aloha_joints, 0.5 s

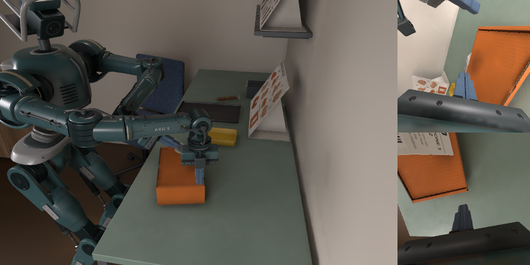R joints 88 20 -91 47 90 -88 -78, 624 -195 907, 0 0 -100, 96 27 0, 0. L joints 89 -5 -102 90 38 -100 22, 512 -68 945, 79 22 -57, -55 -15 -82, 0. Torso joints 360. Base. Camera 777 -924 1506, -18 85 -50, 98 21 0
[1.556, -0.096, -1.783, 1.570, 0.666, -1.745, 0.389, 0.00, 1.544, 0.345, -1.593, 0.820, 1.577, -1.528, -1.366, 0.00, 0.360, 0.000, 0.000, 0.000]

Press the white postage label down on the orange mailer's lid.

[1.532, -0.103, -1.800, 1.577, 0.649, -1.751, 0.413, 0.00, 1.543, 0.348, -1.593, 0.852, 1.573, -1.526, -1.337, 0.00, 0.360, 0.000, 0.000, 0.000]
